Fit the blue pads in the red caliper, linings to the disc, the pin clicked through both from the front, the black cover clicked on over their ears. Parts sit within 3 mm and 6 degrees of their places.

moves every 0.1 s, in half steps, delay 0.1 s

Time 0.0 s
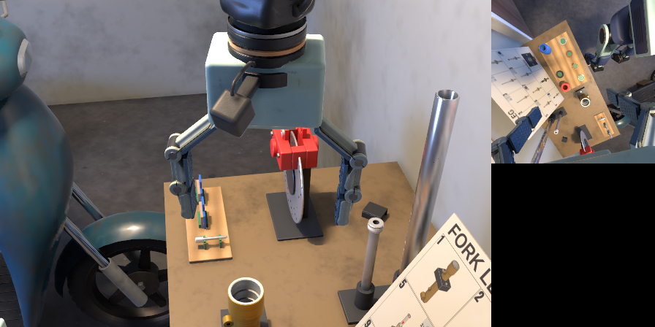C537 R503603366501600500400501507138e436526309

hold
B504499500
B515497500
B530495500
B543492500
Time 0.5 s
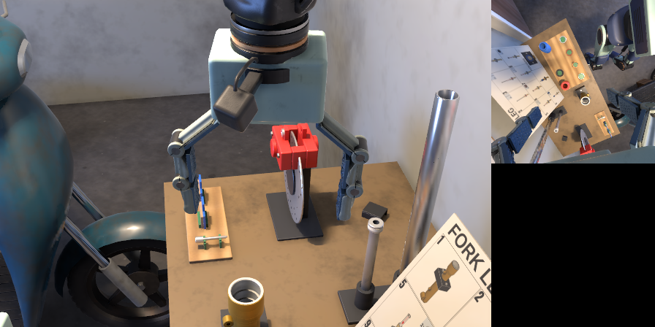C537 R505603371501600500400501507138e437526316

B552491500
B557490499
B557490499
B552490500
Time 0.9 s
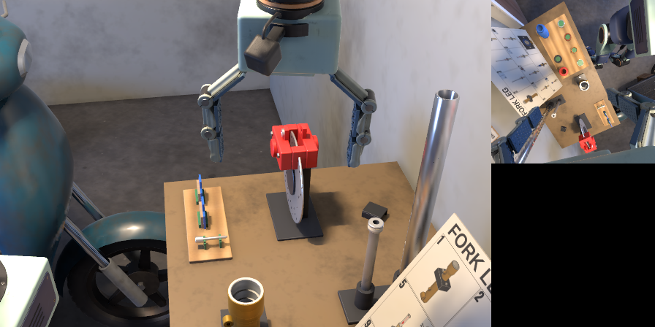C537 R511603396501600500400501507138e443526339

B545492500
B533494500
B520496500
hold
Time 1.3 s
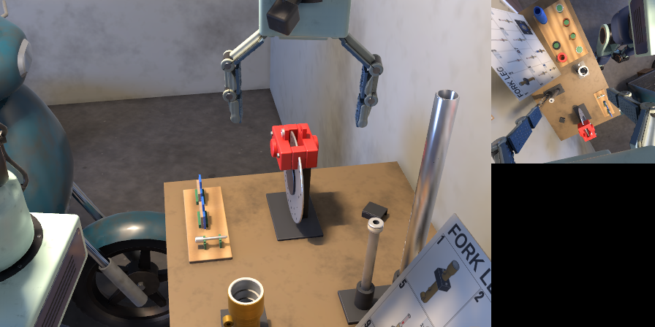C537 R515603411501600499400501507138e447526354

hold
hold
hold
hold
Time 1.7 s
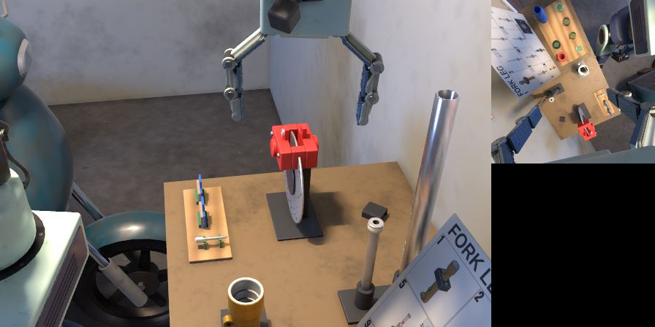C537 R515603410501600500400501507138e447526354

hold
R494506511500494500460
R488514525500484500460
R475526550500468500460
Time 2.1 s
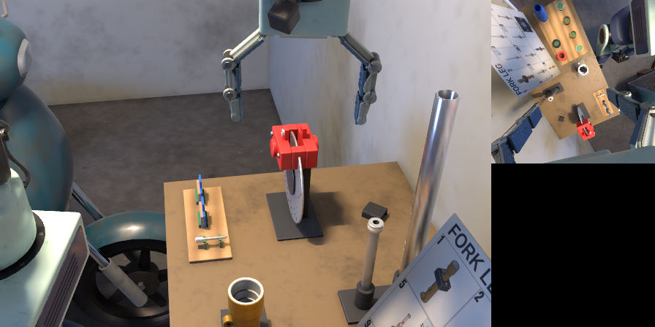C537 R514605413501600500400501502130e448526354

R465538572500456500460
R457548590500444500460
R452552599500436500460
R448554602502434501460
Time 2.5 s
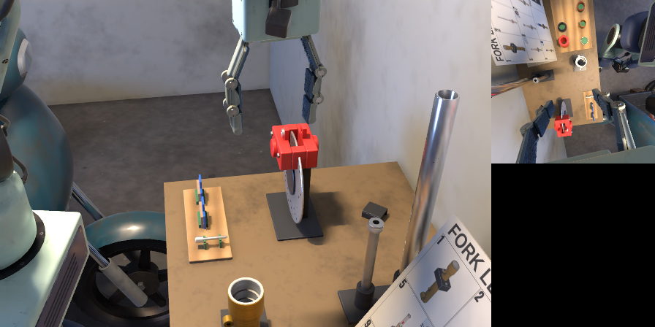C537 R505614431501600499408500462074e458529359

R449554604502436501466
R450554603502436501500
R449556604502434501500
R450554603503434499500e570540573
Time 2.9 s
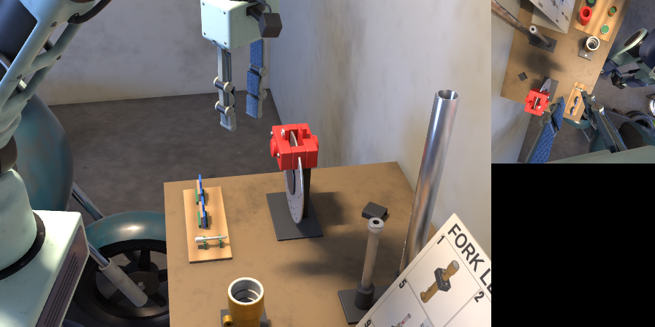C537 R494627454500600499437499422040e473535372

R449554604503434499500e565546581
R450558603502436501500e557548591
R452566599502440501500e551552594
R458576589503446499500e544556590
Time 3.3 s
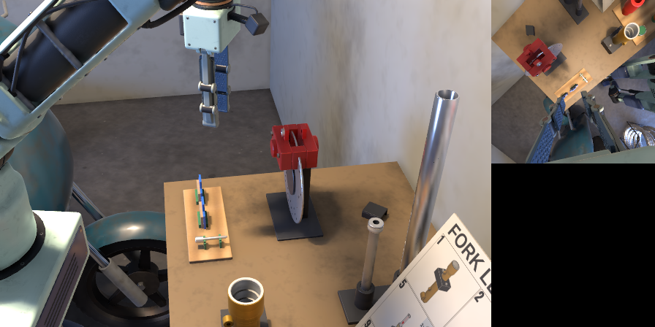C537 R483640476500600499480499402040e486545392

R464586574503452499500
R474590556503464499500
R482592540503476499500
R490594526503484499500
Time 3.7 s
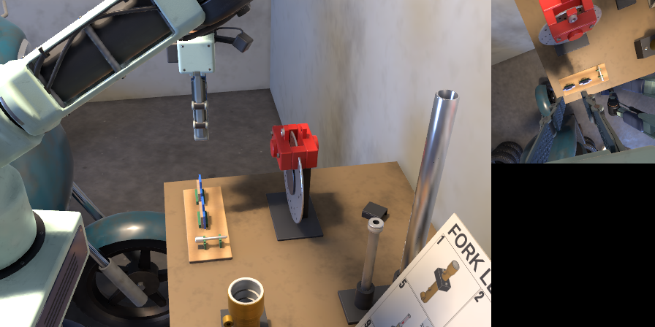C537 R476659490500600499509499400040e492558409

R496594516503490499500
R501582507
R502566501
R503544499
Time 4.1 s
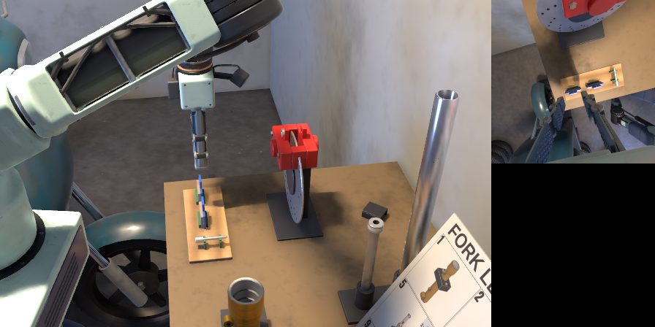C537 R475677492500600499514499401040e495568416

R503526499
hold
R500502500
hold
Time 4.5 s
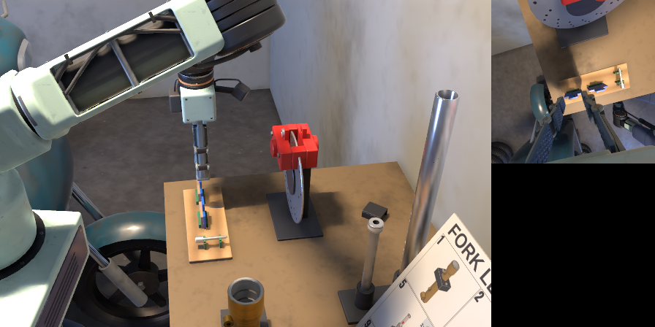C537 R475680492500600500514500401040e496569416

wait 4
R498510499
R496522500
R495532502
R495536502
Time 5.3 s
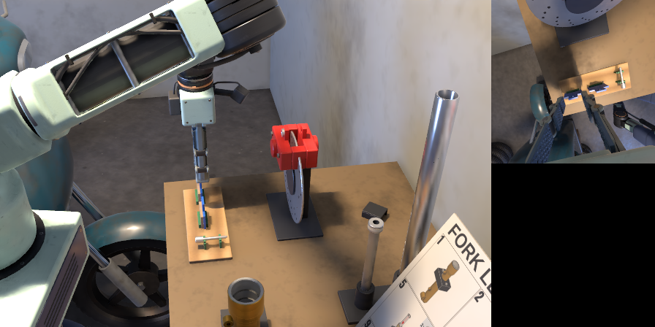C537 R475684492500600500514500401040e496572418

R496530500
R496520500
hold
R500502500
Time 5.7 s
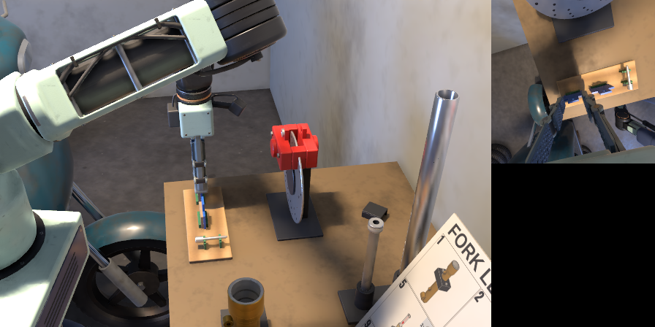C537 R474689492500600500514500401040e496574420

hold
R500500500499500502460
hold
hold
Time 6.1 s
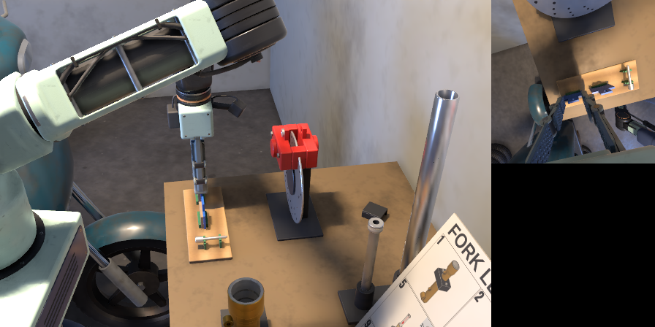C537 R474689492500600500514500401033e496574419

hold
hold
hold
hold
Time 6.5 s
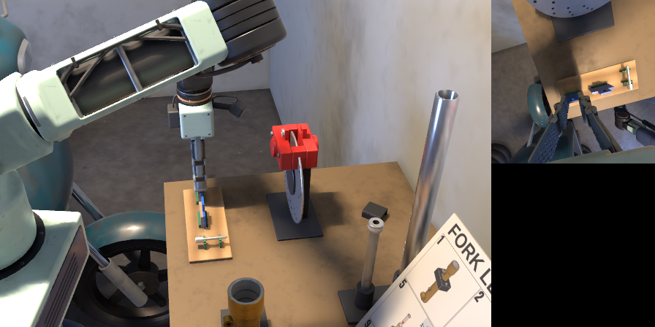C537 R474689492500600499514499401023e496574419

hold
R499496513488500498500
R497494526475498495500
R494492531469498494500
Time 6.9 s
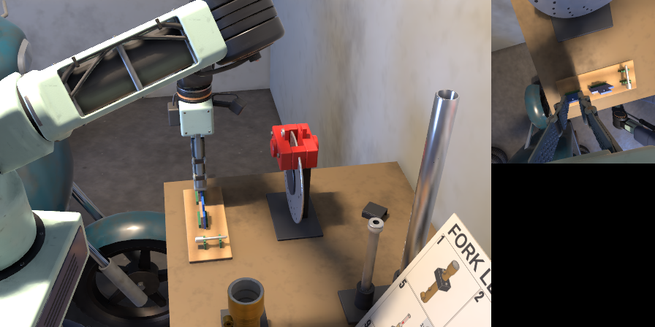C537 R474689493501599489514489402023e494576427

R495494529471500495500
R496494528473500494500
R496496523477498496500
R499494506497498501500
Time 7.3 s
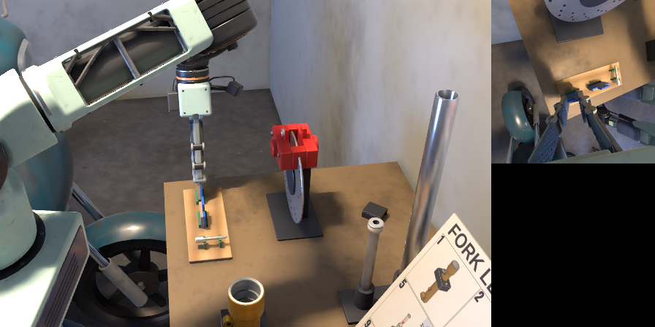C537 R473688497504594465513465407023e486583444

R503492490522500505500
R507492479533500511500
R510492478532502516500
R512492479529502518500e538484407
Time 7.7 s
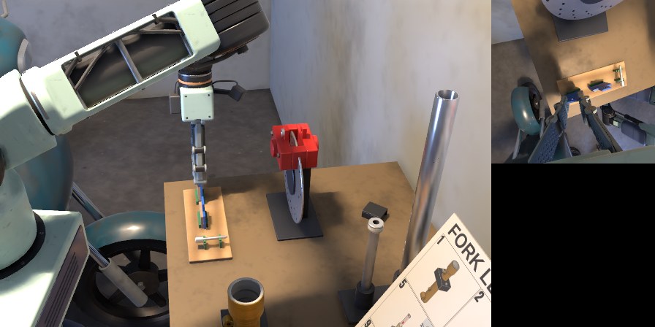C537 R474688494497599486515486402023e494578428

R512492482525502521500e527484419
R513492489515502522500e518500446
R514492496504502523500e511512476
R510494499499502513500e504506493
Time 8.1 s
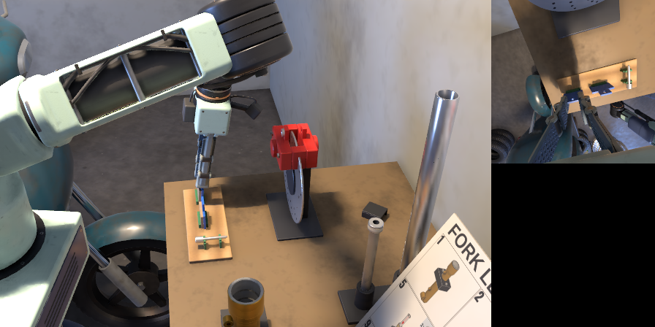C537 R476687492481598498515501401023e499578415

hold
hold
hold
R503488499499500493500
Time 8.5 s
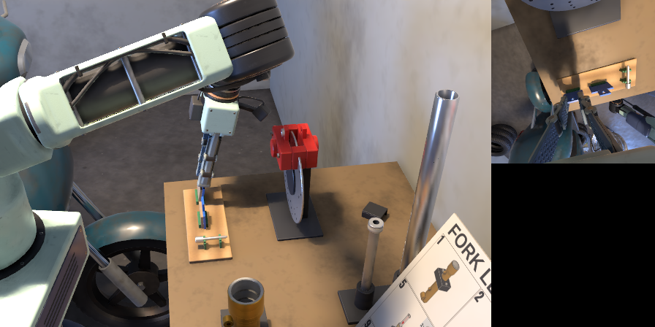C537 R476687492479598498514501401023e499578415

R504472500499504486500
R505450498499520481500
R510436494500542479500
R520436488499572486500
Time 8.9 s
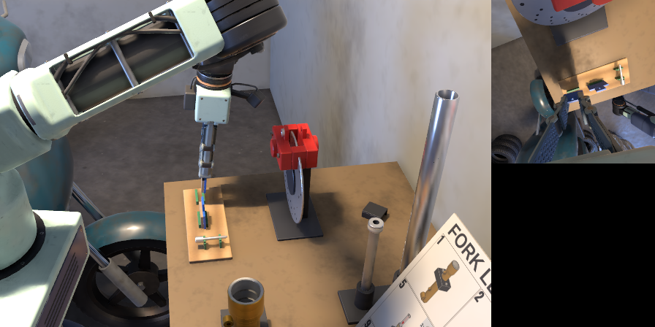C537 R478677491492600500498500400023e494565415

R527440485497598494500
R529442481496612498500
R529440481496616498500
R529440481496616498500e450430486
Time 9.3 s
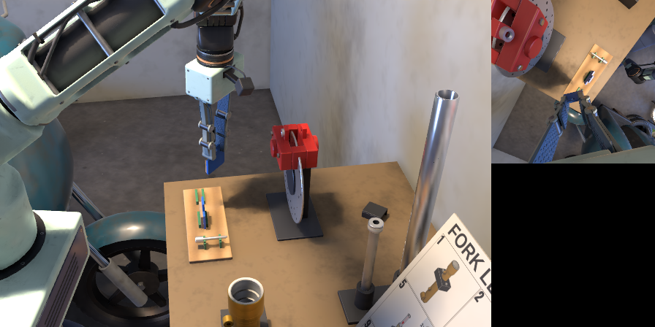C537 R484664488497600503427500431023e486549410

R530440482496618500500e445432492
R528440483496618500500
R529440484496618500500
R530442482497618501500
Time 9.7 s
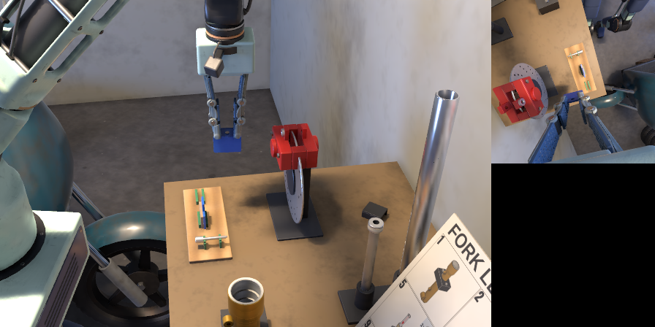C537 R491651484500600502401500515023e475536408

R531444481497616501500e470470488
R539442483496616500500e486484483
R547446485497610501500e500496484
R560458490497598501500e512506491
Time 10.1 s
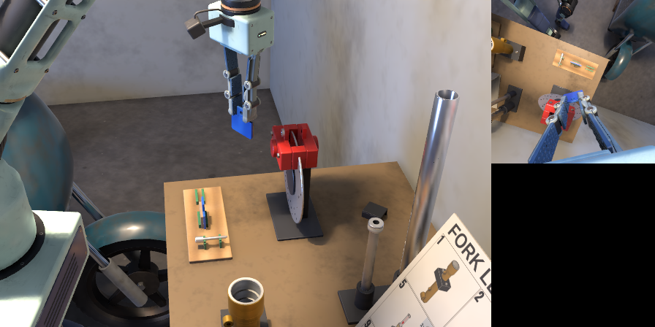C537 R499639480501600500446500584023e471532405

R574468495499580502500e529522493
R572486501499550502500e534532500
R563500503500524500500
R541504504
